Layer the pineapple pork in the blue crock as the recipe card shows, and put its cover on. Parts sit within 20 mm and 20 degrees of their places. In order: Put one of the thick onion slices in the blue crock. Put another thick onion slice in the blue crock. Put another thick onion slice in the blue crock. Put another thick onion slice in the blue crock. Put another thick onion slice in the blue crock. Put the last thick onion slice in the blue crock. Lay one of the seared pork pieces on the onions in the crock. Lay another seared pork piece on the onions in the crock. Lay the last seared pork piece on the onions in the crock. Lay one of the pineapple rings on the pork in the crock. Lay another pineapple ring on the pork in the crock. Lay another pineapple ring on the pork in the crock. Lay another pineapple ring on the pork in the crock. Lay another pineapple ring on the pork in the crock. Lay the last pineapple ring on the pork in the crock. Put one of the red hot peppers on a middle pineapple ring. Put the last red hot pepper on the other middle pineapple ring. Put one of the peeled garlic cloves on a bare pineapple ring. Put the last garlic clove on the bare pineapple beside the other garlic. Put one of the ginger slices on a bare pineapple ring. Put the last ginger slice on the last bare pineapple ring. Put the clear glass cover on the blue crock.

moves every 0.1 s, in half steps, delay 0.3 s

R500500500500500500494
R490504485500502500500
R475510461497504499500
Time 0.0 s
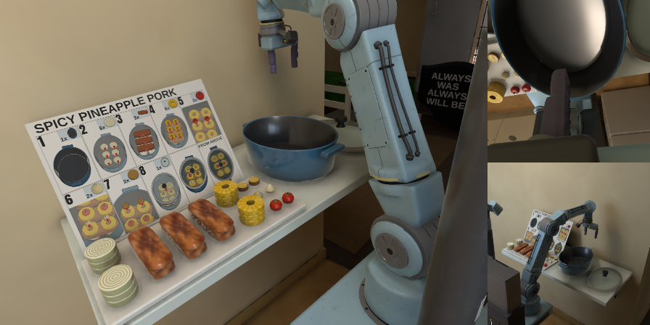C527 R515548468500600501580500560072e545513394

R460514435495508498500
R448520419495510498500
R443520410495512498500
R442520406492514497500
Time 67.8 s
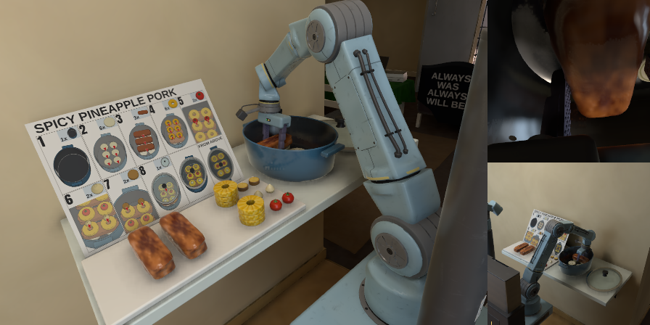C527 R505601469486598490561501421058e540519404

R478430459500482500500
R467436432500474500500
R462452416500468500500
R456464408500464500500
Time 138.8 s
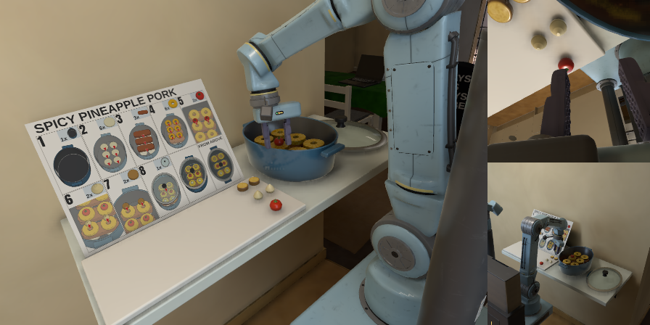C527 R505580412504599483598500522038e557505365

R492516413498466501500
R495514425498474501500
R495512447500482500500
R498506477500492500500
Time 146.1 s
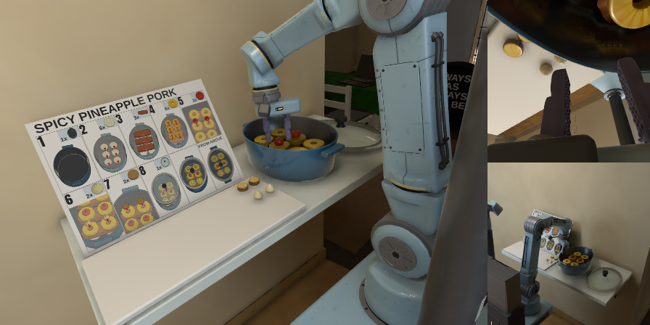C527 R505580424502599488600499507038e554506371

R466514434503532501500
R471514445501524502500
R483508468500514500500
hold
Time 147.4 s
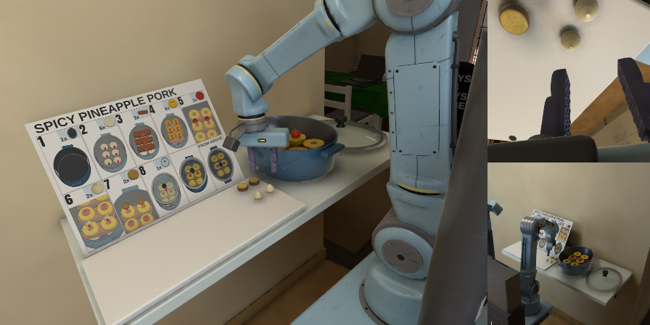C527 R496591407498600491595500470038e555505365

R502520499
R500506500
hold
hold
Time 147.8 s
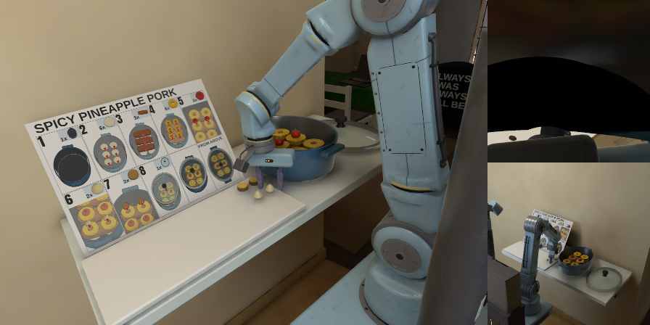C527 R498605409497600491595500470038e550506371

R500500500500500500481
hold
hold
hold
R500496500
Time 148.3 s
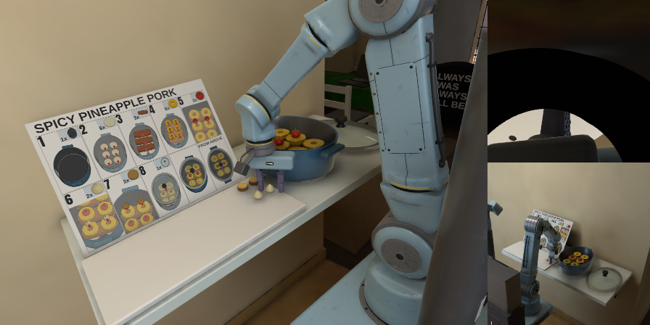C527 R498605409497600491595500470037e550507371

R500482500
R501464502
R504440505
R509422509
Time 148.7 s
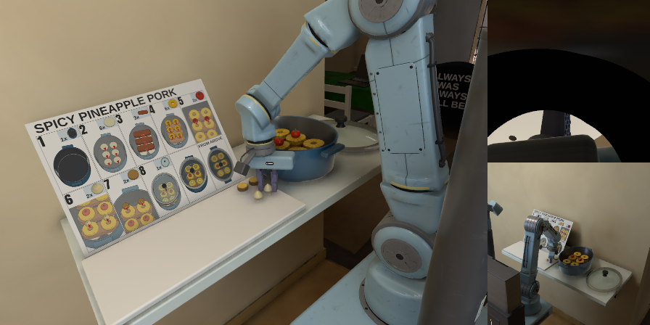C527 R498605409498600491595500470022e550506371

R519414522
R528422535
R542436551
R551454560
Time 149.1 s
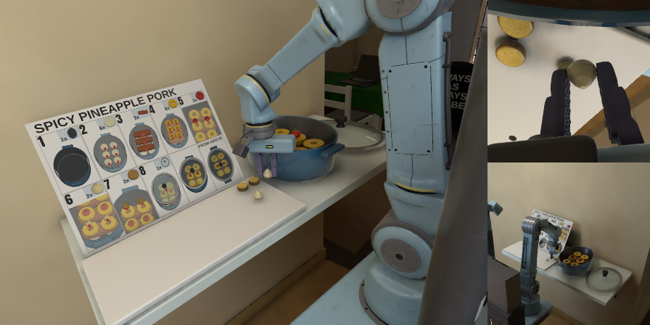C527 R499593410497600492595500470022e555505366

R559472567
R560490569
R551506560
R537514544
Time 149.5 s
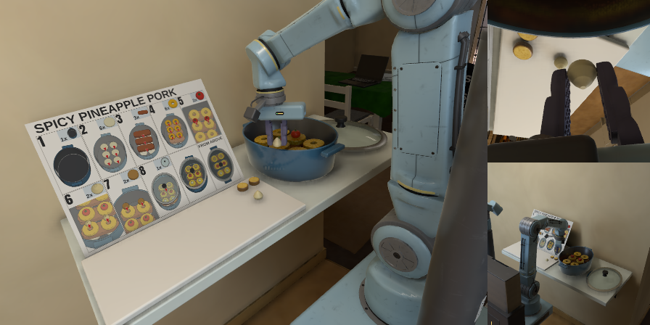C527 R508578420497600491595500470022e559505364

R519510522
hold
hold
R500500500
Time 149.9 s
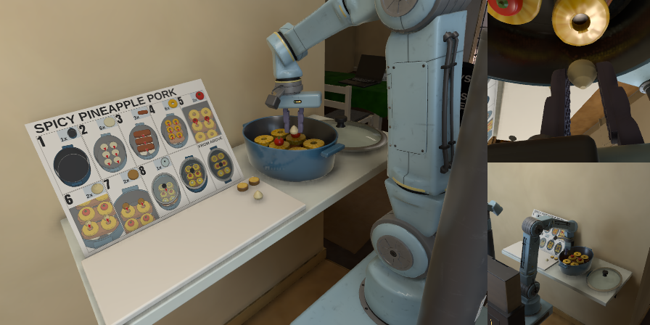C527 R520578433497600491595500470022e558505368

R500504500
R501522502
R501540502
R501548502
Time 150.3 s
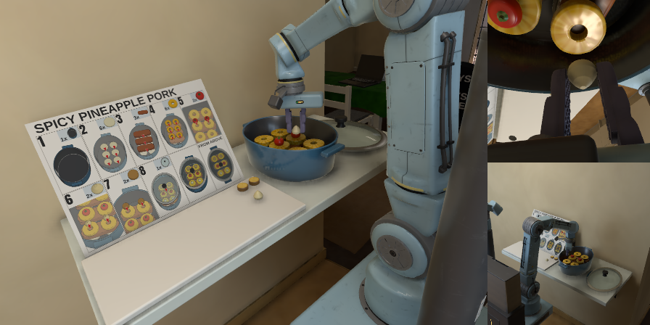C527 R521579433498600492595500470022e558505368

R500548500
R500536500
R500524500
R500512500
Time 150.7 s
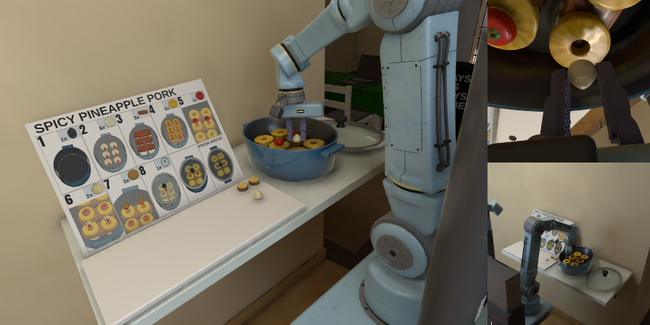C527 R521586434498600491595500470022e557506370

hold
hold
R500500500500500500512
hold
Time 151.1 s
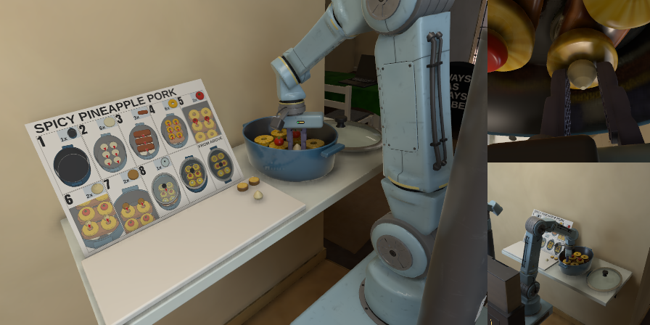C527 R521592434498600492595500470022e555506372

hold
hold
hold
R496498502
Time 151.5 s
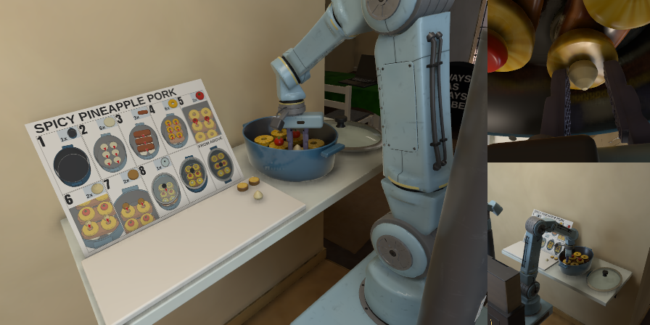C527 R521592434498600492595500470033e555506372

R495494503
R496470500500498500500
R494448492500494500500
R482452471498482501500
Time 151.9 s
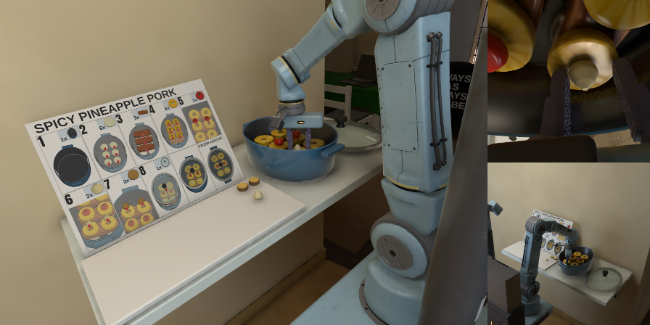C527 R521592434498600492595500470034e555506372

R467470449496470500500
R462482443497464499500
R465490446497464499500
R466494448496462500500
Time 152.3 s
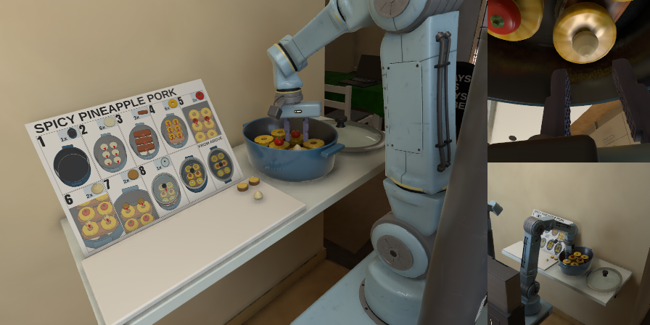C527 R518583431498600491597500476034e557505369

R468494451496462500500
R469496453496464500500
R469500453497464499500
R469502453497464499500
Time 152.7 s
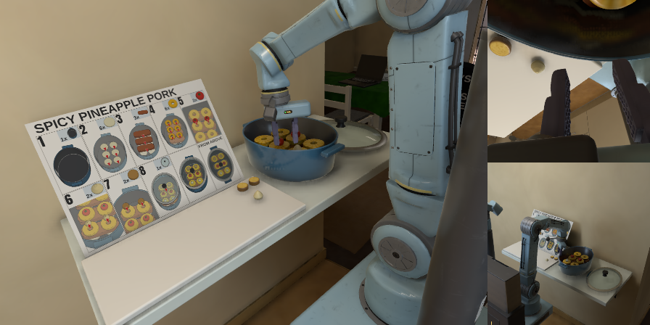C527 R510581419501599488600499504034e558505365

R467504449496462500500
R467508449496464500500
R466512448496464500500
R466514448497468499500
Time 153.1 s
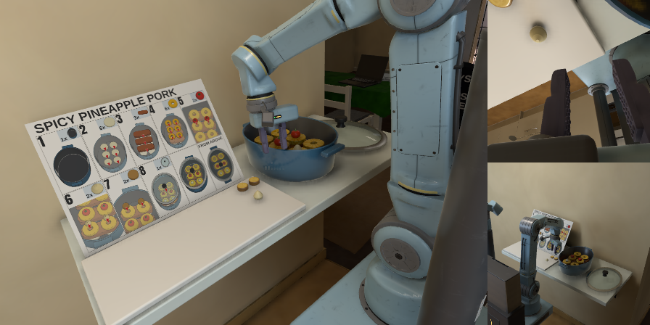C527 R502580409506599487595499532034e557505364

R469514455497474499500
R482510471
R493504490498496501500
hold
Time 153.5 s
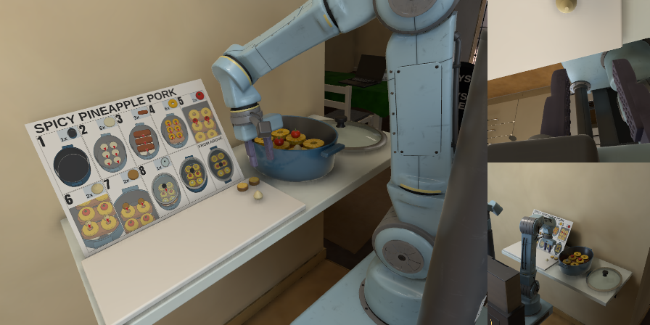C527 R495583398510599486583500556034e555505364

R501498502500500500500
hold
R501506502
R500532513
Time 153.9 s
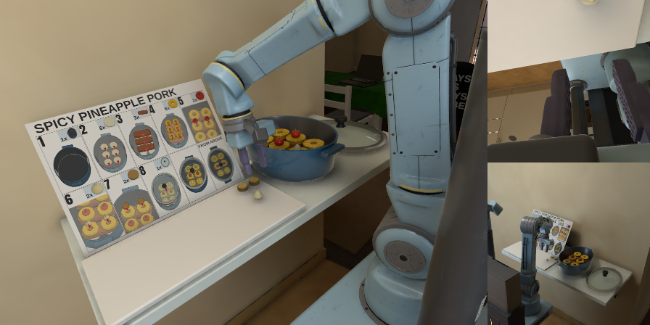C527 R492584394511598486579500561034e553505364

R499560525
R496578529
R497578521
R499564512
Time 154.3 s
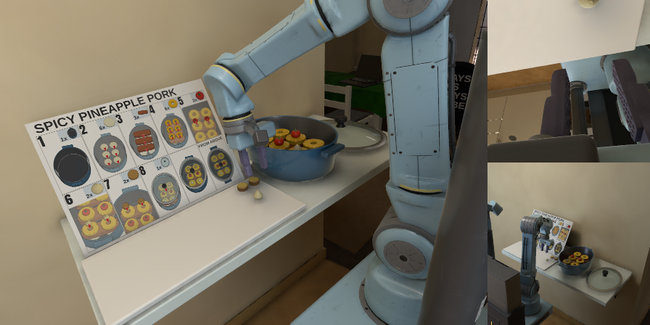C527 R492587395511598486579500561034e552506365

R499540503
R500520500
hold
hold
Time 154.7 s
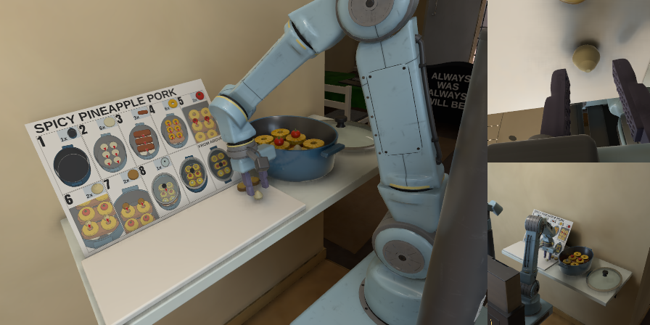C527 R492603400511598486579500561034e545508372

hold
R500500500500500500485
hold
hold
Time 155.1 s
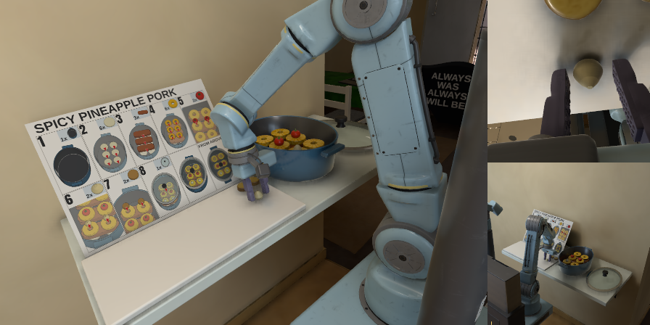C527 R492605400511598486579500561034e543508373

hold
hold
hold
R500496500500500500496
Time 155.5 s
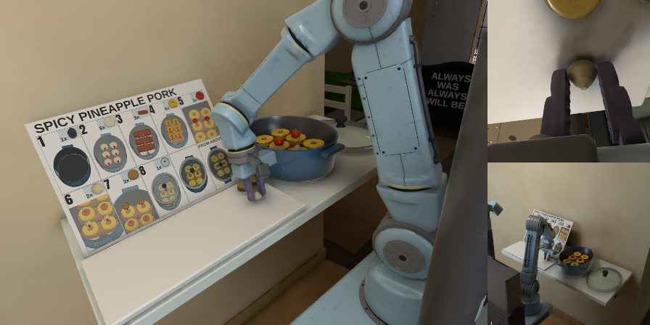C527 R492605400511598486579500561022e543508373

R500482500
R503462501
R508436507
R514420515
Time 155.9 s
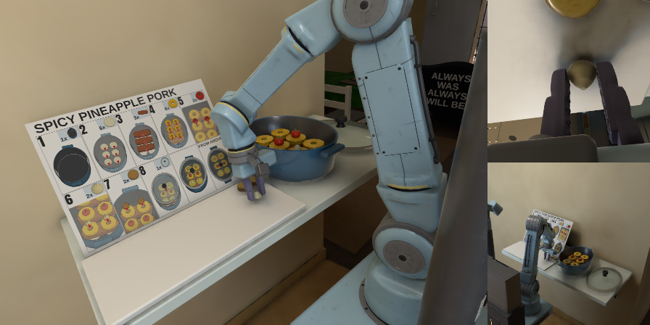C527 R492605400511598486579500561022e543508373

R528422531
R542432546
R555446558
R562462565
